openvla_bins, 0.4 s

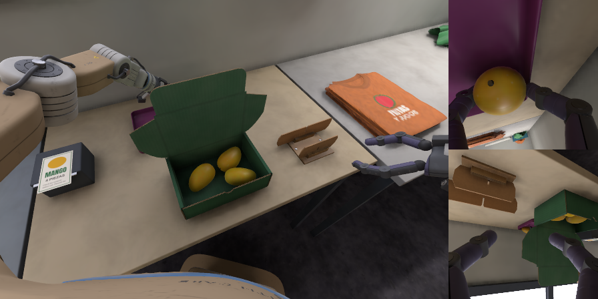R 315 7 435, -59 -3 80, -65 60 -46, 63, tips 0 -40 146, 0 40 147. L -173 -197 768, 47 11 87, -42 -84 34, 46, tips 0 9 142, 0 -54 148. Base. Head 13 52. Camera 526, 0 -61 -80

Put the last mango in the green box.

128 128 128 128 128 128 129 128 128 128 128 128 128 127 120 114 128 128 128 63 128 128 128 128 128 128 128 128 128 128 128
